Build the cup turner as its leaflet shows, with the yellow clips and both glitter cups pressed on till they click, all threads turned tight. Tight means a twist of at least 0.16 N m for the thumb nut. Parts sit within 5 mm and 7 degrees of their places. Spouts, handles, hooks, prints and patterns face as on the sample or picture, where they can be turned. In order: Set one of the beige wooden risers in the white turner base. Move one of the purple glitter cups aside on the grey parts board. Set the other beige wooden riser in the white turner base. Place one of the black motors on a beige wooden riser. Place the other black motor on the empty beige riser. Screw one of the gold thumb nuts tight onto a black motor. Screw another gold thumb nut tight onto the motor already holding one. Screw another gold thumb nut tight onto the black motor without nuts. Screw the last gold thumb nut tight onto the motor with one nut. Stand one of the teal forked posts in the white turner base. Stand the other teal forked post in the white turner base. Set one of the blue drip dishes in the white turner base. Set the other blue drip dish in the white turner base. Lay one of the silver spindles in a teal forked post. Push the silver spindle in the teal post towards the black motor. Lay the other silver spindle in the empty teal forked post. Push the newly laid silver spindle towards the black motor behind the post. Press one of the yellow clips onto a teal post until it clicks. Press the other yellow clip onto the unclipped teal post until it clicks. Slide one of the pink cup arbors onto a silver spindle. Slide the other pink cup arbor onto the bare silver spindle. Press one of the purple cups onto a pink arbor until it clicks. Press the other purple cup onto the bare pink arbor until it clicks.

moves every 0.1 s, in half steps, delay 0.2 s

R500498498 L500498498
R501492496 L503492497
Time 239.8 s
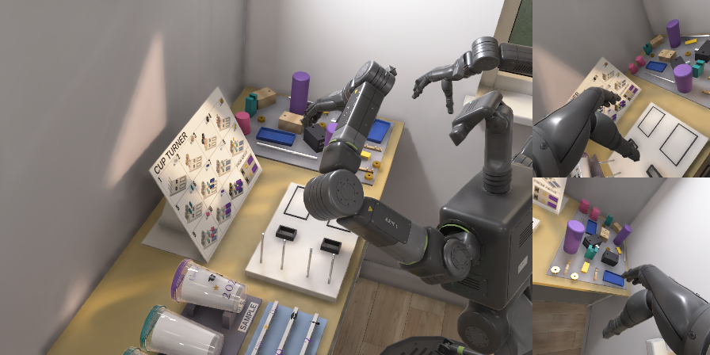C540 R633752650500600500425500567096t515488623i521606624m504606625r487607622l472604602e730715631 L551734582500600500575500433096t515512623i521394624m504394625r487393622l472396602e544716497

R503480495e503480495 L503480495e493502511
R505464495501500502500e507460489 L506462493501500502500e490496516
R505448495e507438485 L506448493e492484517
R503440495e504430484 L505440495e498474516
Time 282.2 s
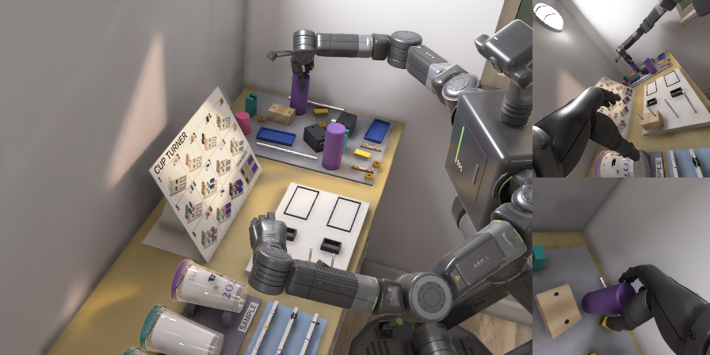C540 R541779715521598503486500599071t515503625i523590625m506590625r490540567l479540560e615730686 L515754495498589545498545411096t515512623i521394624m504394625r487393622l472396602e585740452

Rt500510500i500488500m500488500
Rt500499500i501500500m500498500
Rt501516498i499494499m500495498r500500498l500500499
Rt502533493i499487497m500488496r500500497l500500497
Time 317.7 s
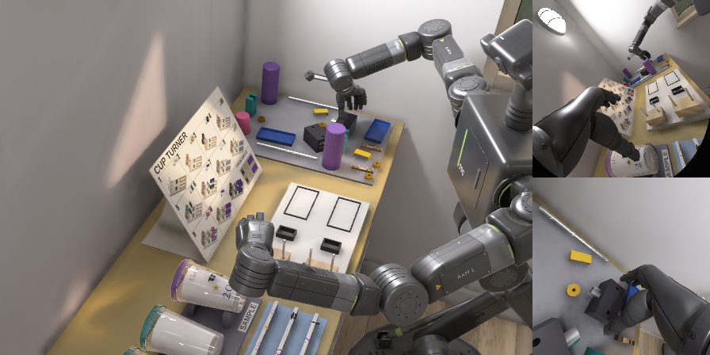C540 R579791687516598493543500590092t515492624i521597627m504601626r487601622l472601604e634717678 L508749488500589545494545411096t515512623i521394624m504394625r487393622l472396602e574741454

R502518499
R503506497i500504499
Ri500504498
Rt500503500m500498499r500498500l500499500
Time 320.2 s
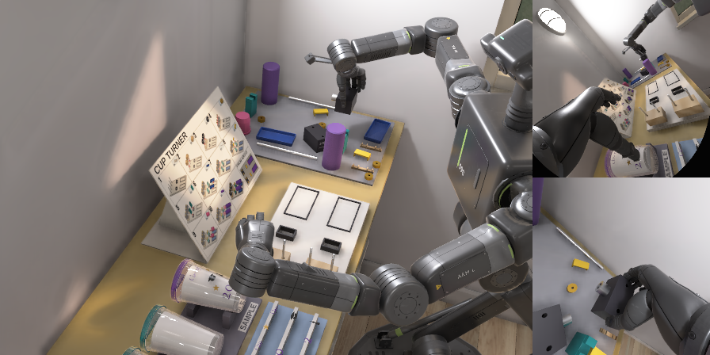C540 R575770683517598495528500596073t516504625i520593625m504593625r487592622l472589609e636715679 L508749488500589545494545411096t515512623i521394624m504394625r487393622l472396602e574741454

R467484455500456500500
R468484454500456500500t499544492m501485499
R468482454500456500500
R470482454500458500500
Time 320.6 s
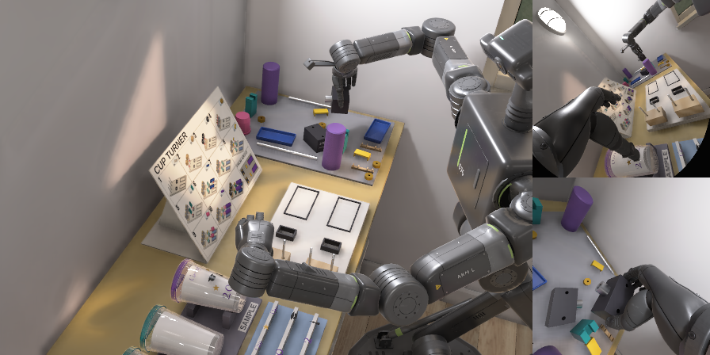C540 R569767675518598500500500600073t516504625i520593625m504593625r487592622l472589609e634715678 L508749488500589545494545411096t515512623i521394624m504394625r487393622l472396602e574741454

R468482454500458500500
R467482455500458502500
R469482456500456502500
R472484454500456500500
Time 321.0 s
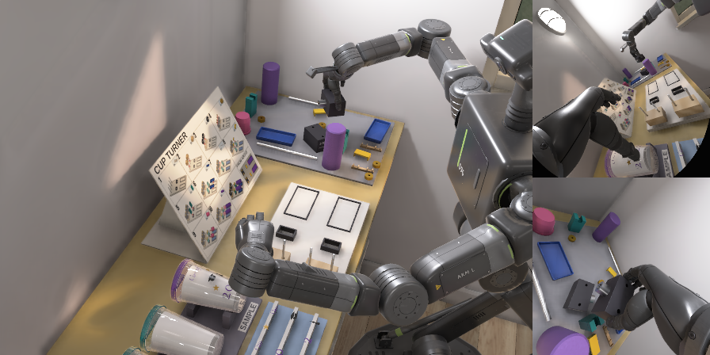C540 R562764667517598505472500596074t515504625i520593625m504593625r487593622l472589609e630716678 L508749488500589545494545411096t515512623i521394624m504394625r487393622l472396602e574741454

R472482452500456500500
R472482452500458500500
R474482451500458502500
R477482449500456500500
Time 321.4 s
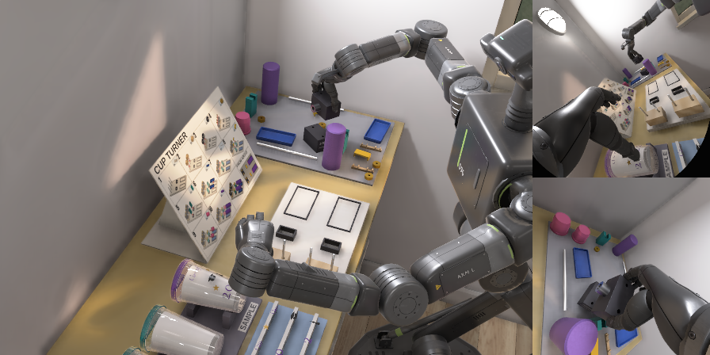C540 R556761659515598510445500584074t515504625i520593625m504593625r487593622l472589609e628717678 L508749488500589545494545411096t515512623i521394624m504394625r487393622l472396602e574741454

R479482448500456500500
R479482448500456500500
R481484448500458502500
R482482446500456502500
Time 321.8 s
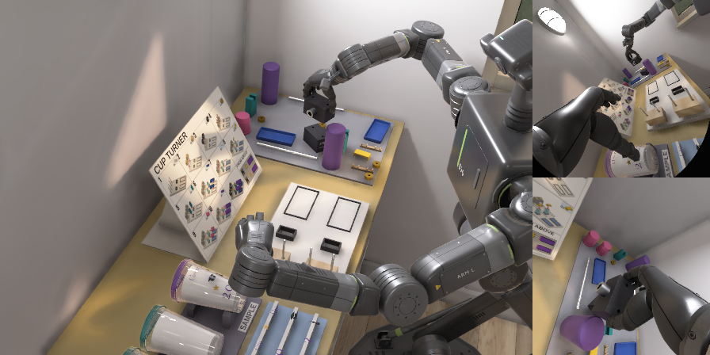C540 R551758650512598514424500565074t515504625i520593625m504593625r487593622l472589609e625717677 L508749488500589545494545411096t515512623i521394624m504394625r487393622l472396602e574741454

R484482445500458500500
R484482445500456500500
R486482445498458500500
R485482447498456500500
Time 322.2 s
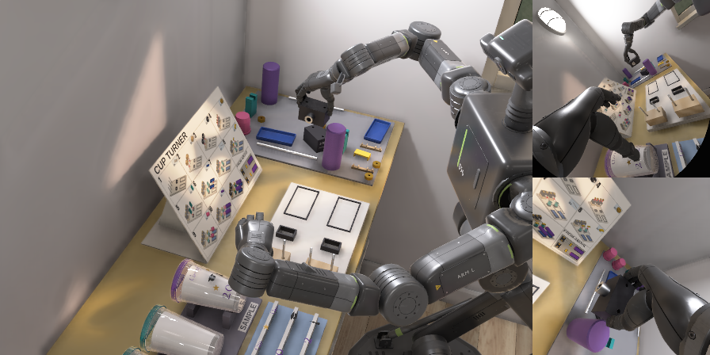C540 R547756640507598516409500540074t515504625i520593625m504593625r487593622l472589609e623718677 L508749488500589545494545411096t515512623i521394624m504394625r487393622l472396602e574741454

R486482445500456500500e482494498
R484482445500456500500
R484482445500458502500
R485482447500458500500
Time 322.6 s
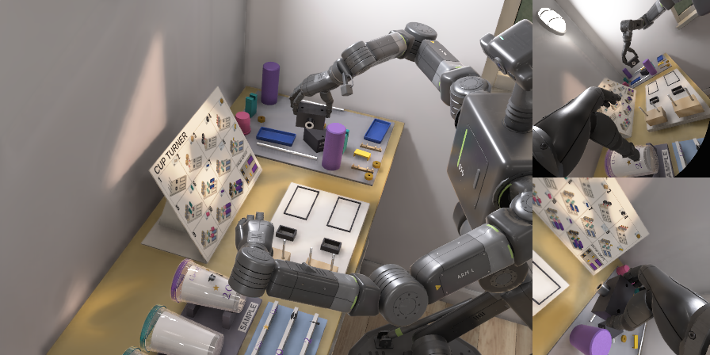C540 R543753630503598517401501512074t515504625i520593625m504593625r487593622l472589609e619718676 L508749488500589545494545411096t515512623i521394624m504394625r487393622l472396602e574741454

R487484448500456500500
R487482448500456500500
R488484446498456501500
R490482446500458502500
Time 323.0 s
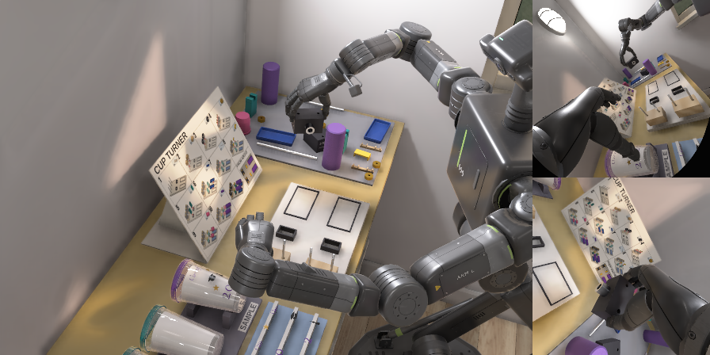C540 R540750620498598518401501484074t515504625i520593625m504593625r487593622l472589609e615718675 L508749488500589545494545411096t515512623i521394624m504394625r487393622l472396602e574741454

R492482447500458500500
R492482445500458500500
R492484445500456500500
R494484447500456500500
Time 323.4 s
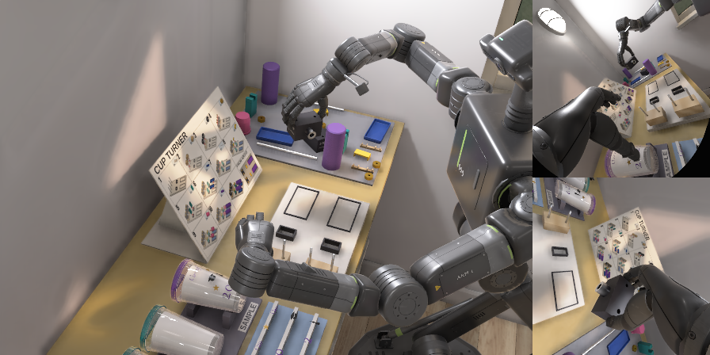C540 R537748610492598516410500457074t515504625i520593625m504593625r487593622l472589609e610718673 L508749488500589545494545411096t515512623i521394624m504394625r487393622l472396602e574741454

R496482448500456500500
R498482448500458500500
R498482446500458500500
R498482446498456500500
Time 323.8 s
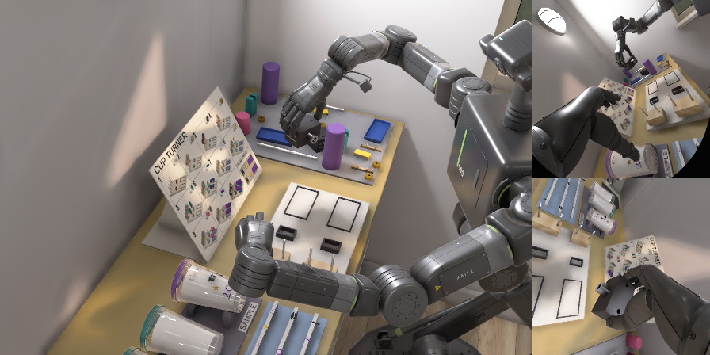C540 R535745600489598513426501433074t515504625i520593625m504593625r487593622l472589609e603719670 L508749488500589545494545411096t515512623i521394624m504394625r487393622l472396602e574741454

R496482446498456501500t499544492i501476500m500485499e462494477
R496484448500458502500e461494475
R498484448500458500500
R498484448500456500500
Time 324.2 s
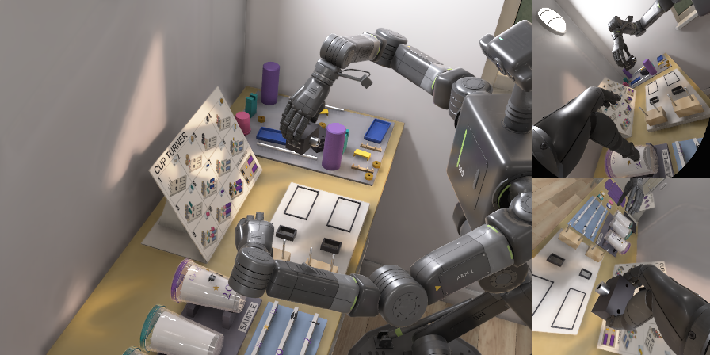C540 R534742589485599509449500414074t515504625i521593625m504593625r487593622l472589609e596719666 L508749488500589545494545411096t515512623i521394624m504394625r487393622l472396602e574741454

R495482450500456500500
R494482447500458500500
R493482449500458500500t502544492i499477499
R493484449500458500500
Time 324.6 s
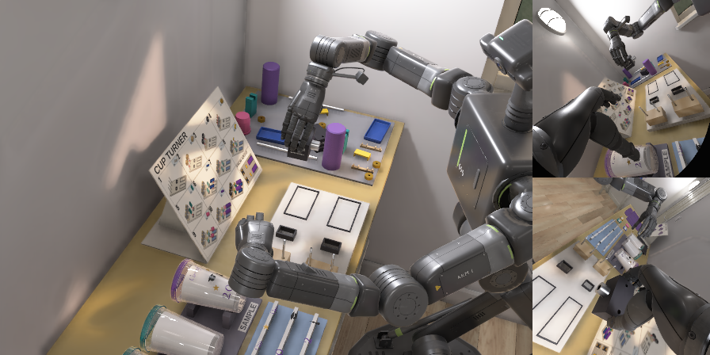C540 R533740580483598504475500403074t513504625i522592626m504593625r487593622l472589609e587718660 L508749488500589545494545411096t515512623i521394624m504394625r487393622l472396602e574741454

R491484451500456500500
R489484450500456500500
R487482450500458500500
R487482450500458502500
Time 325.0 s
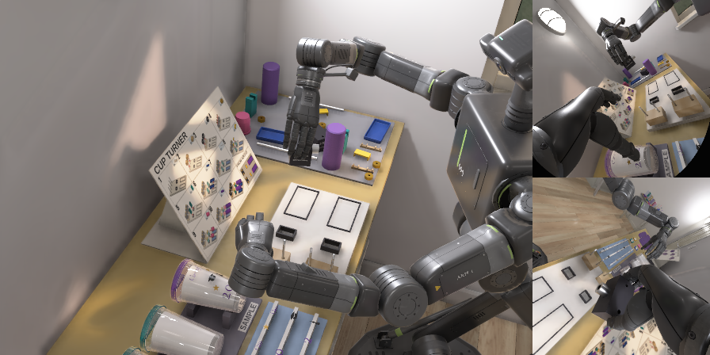C540 R531737570483599500503500400074t514504625i521592626m504593625r487593622l472589609e578719651 L508749488500589545494545411096t515512623i521394624m504394625r487393622l472396602e574741454

R485482449500456502500t503544492
R484484453500458500500
R491488469500472500500
hold
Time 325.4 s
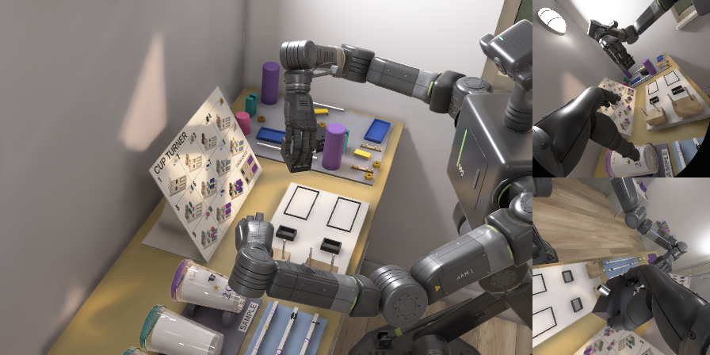C540 R528734560483598494532500405074t514504625i521592626m504593625r487593622l472589609e569718639 L508749488500589545494545411096t515512623i521394624m504394625r487393622l472396602e574741454

hold
hold
R501498502
R500498498500498500500
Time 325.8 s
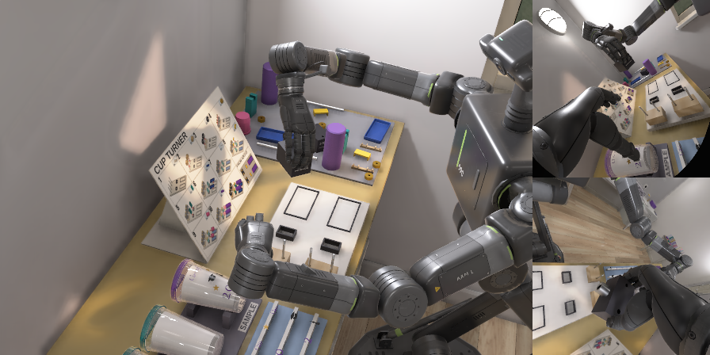C540 R527733556484598492543500410074t515504625i521592626m504593625r487593622l472589609e566717633 L508749488500589545494545411096t515512623i521394624m504394625r487393622l472396602e574741454

R493494484500484500500
R487488468502470500500e476480445
R484484455502460500500t503544492
R483482451500458500500
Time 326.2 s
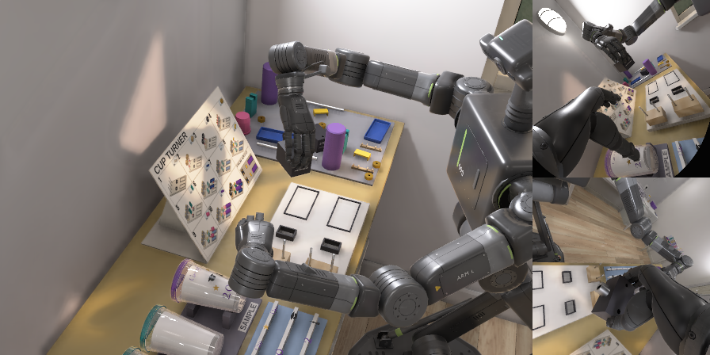C540 R526733555485598492546500411074t515504625i521592626m504593625r487593622l472589609e565717631 L508749488500589545494545411096t515512623i521394624m504394625r487393622l472396602e574741454

R483482451500456500500
R482482453500456500500
R482484453502456500500e489452395
R482484453500458500500e498448391
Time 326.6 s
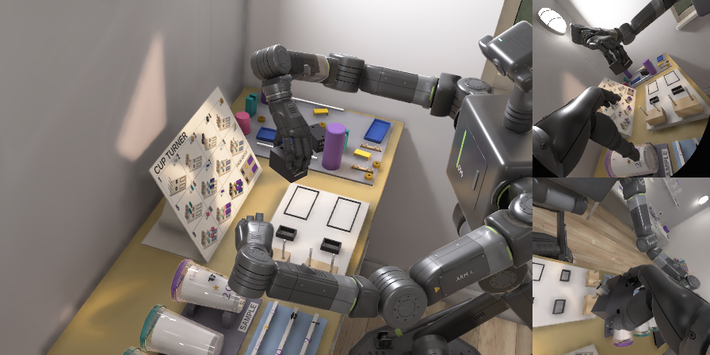C540 R523730546487598488568500427074t516504625i521592626m504593625r487592622l472589609e560712616 L508749488500589545494545411096t515512623i521394624m504394625r487393622l472396602e574742454

R482492455500460502500e504452384
R485508458500462502500e511464371 Le497498503
R487534466501466502500e514482386
R491556475500474500500e515496407 Le498496501
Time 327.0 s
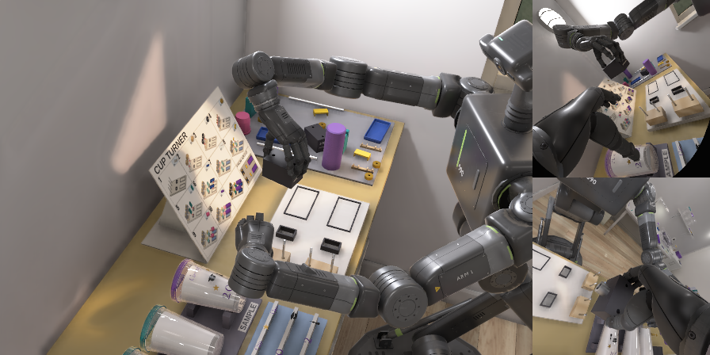C540 R519728537492598485586499449074t516504625i521592626m504593625r487592622l472589609e558704595 L508749488500589545494545411096t515512623i521394624m504394625r487393622l472396602e574741454

R494568488500486500500e508512457
R499568498500492502500
R501564502
R503562505
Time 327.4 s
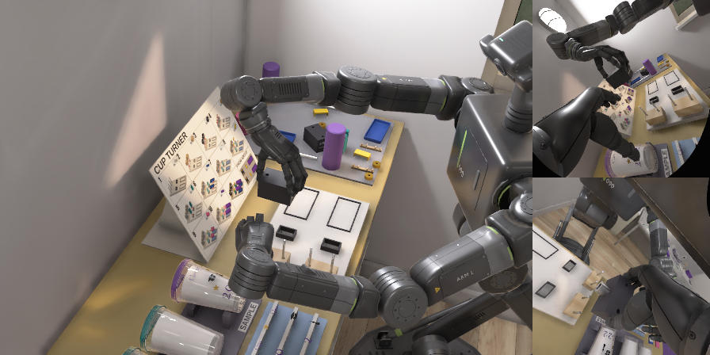C540 R517738530494599484594500465074t516504625i521592626m504593625r487592622l472589609e561702578 L508749488500589545494545411096t515512623i521394624m504394625r487393622l472396602e574742454

R503560503
R505560503
R506560501
R503560503
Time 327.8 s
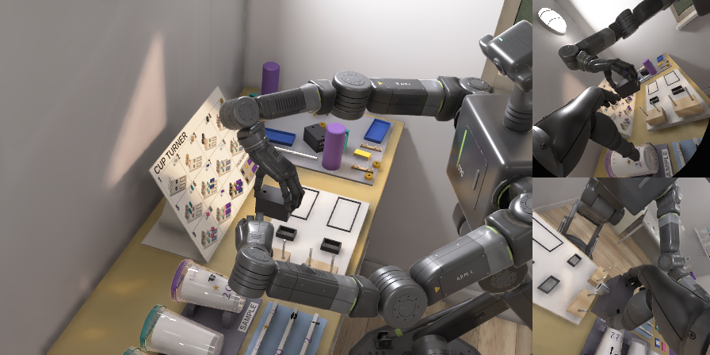C540 R516750531494598484594500467074t516504625i521592626m504593625r487592622l472589609e559708582 L508749488500589545494545411096t515512623i521394624m504394625r487393622l472396602e574742454

R503556503t500544492r501492501
R503548503
R503528503
Rr501494500
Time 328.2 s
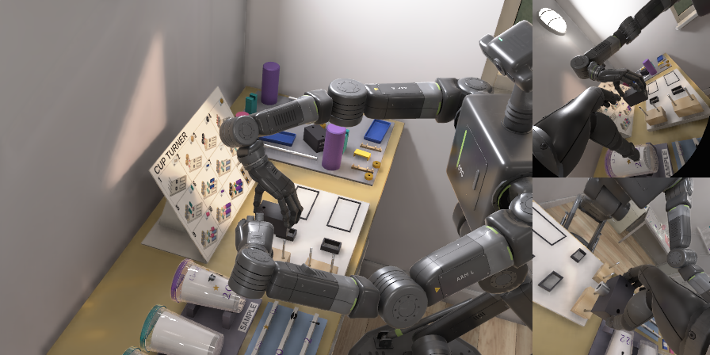C540 R516762530494598484594500467074t516504625i521592626m504593625r487592622l472589609e558715584 L508749488500589545494545411096t515512623i521394624m504394625r487393622l472396602e574742454

hold
hold
hold
hold
R505498505
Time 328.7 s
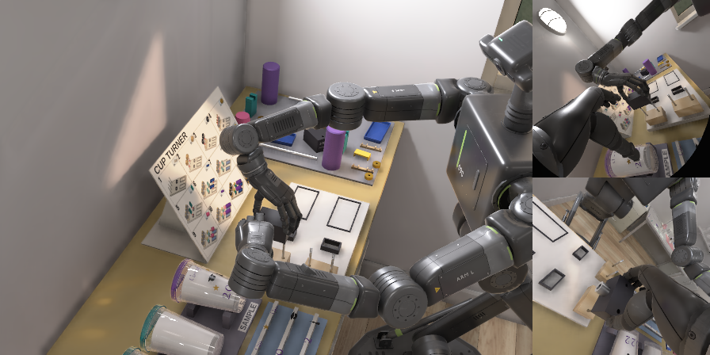C540 R516766530494598484594500467074t516504625i521592626m504593625r487592622l472589609e558717584 L508749488500589545494545411096t515512623i521394624m504394625r487393622l472396602e574742454

R507498506
hold
hold
hold
hold
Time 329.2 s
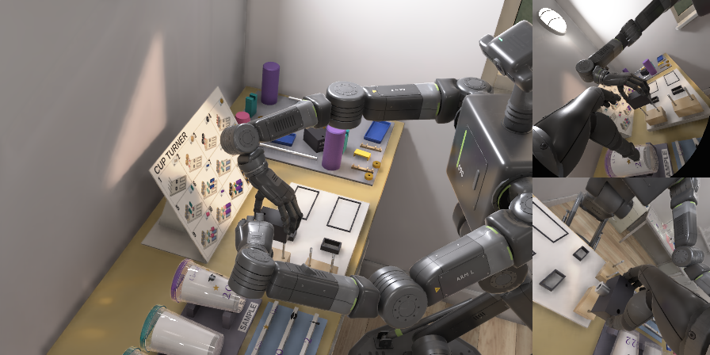C540 R517766531494598484594500467074t516504625i521592626m504593625r487592622l472589609e558717586 L508749488500589545494545411096t515512623i521394624m504394625r487393622l472396602e574742454

R504500501500500498500
R504504501
R504508499
R504508499500498498500
R506508499
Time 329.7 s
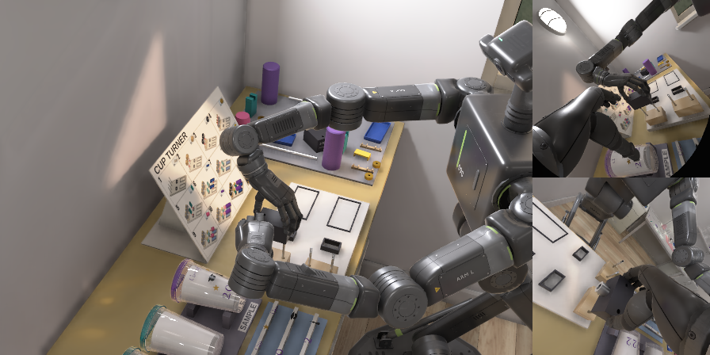C540 R517767531495599484594500467074t516504625i521592626m504593625r487592622l472589609e558718584 L508749488500589545494545411096t515512623i521394624m504394625r487393622l472396602e574742454

R506508501
R503510503
R503510505
R503510503
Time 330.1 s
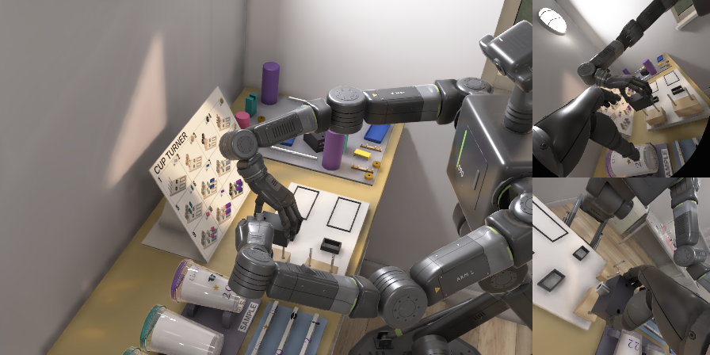C540 R517769530496599484595499467074t516504625i521592626m504593625r487592622l472589609e559719583 L508749488500589545494545411096t515512623i521394624m504394625r487393622l472396602e574742454

R503510503
R503510503
R503508503
R503504503
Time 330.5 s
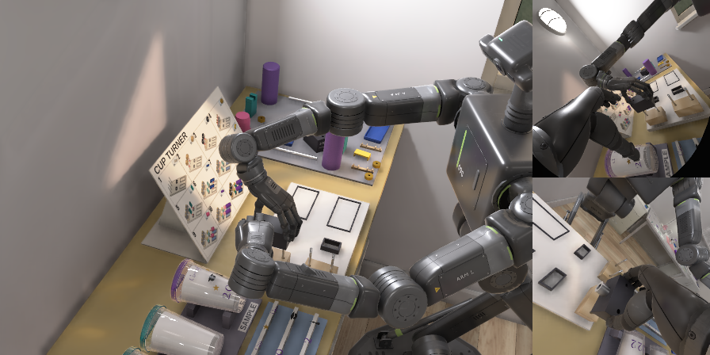C540 R517772530496599484595499467074t516504625i521592626m504593625r487592622l472589609e559720582 L508749488500589545494545411096t515512623i521394624m504394625r487393622l472396602e574742454

R503500503
hold
hold
R503516503e503504495
R503534503e504514491
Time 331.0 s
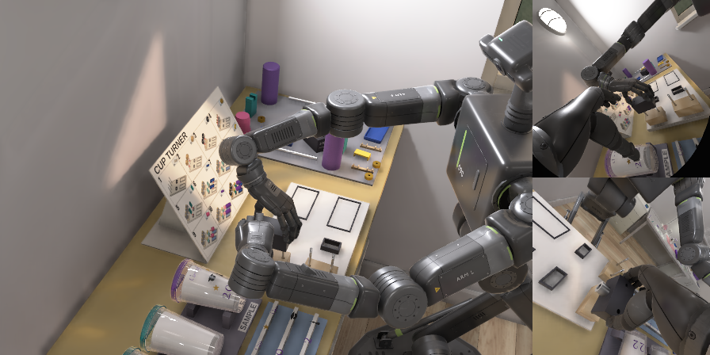C540 R517773530496599484595499467074t516504625i521592626m504593625r487592622l472589609e559721582 L508749488500589545494545411096t515512623i521394624m504394625r487393622l472396602e574742454

R503550503e507522487
R504548501
R504542501
R503530503
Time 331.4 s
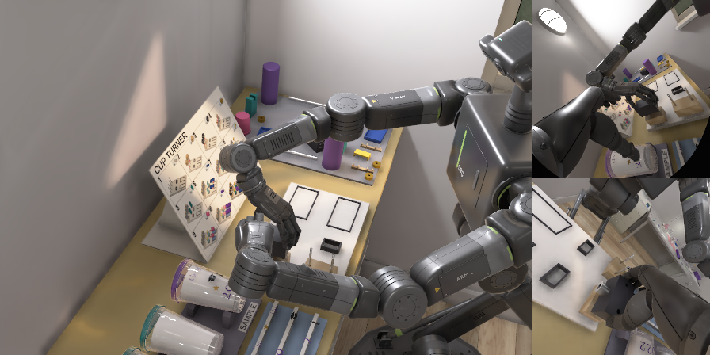C540 R517780530496599484595499467074t516504625i521592626m504593625r487592622l472589609e559723581 L508749488500589545494545411096t515512623i521394624m504394625r487393622l472396602e574742454

hold
R503502503
hold
hold
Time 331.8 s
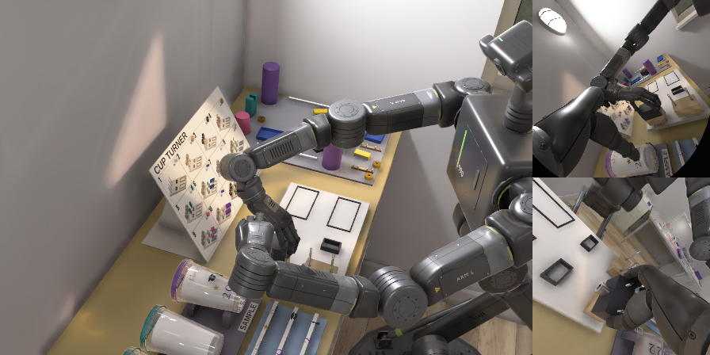C540 R517785530496599484595499467074t515504625i521592626m504593625r487592622l472589609e560727579 L508749488500589545494545411096t515512623i521394624m504394625r487393622l472396602e574742454

hold
Rt499523499i499488501m500492500r500497500
Rt500499500i500499500m500499500r500499500
Ri500501500m500501500r500501500l500501500
Rt500499500i500502500m500502500r500502500l500502500
Rt500499500i500502500m500502500r500503500
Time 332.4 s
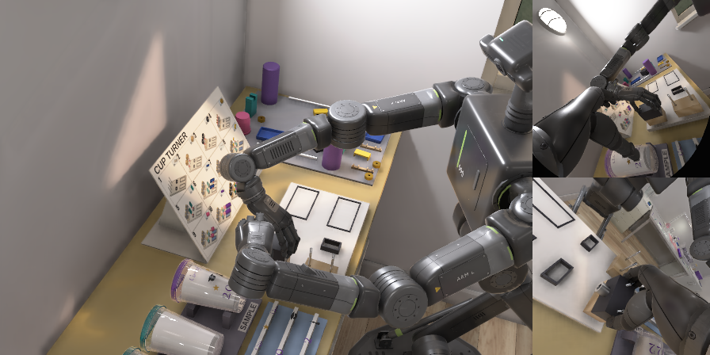C540 R517785530496599484595499467075t515502625i521593626m504593625r487593622l472589609e560727578 L508749488500589545494545411096t515512623i521394624m504394625r487393622l472396602e574742454

Rt500499500i500503500m500503500r500503500l500502499
Rt500491500i500507500m500508500r500508500l500509496
Ri500505501m500507500l500510495
Ri500503500m500504500r500504500
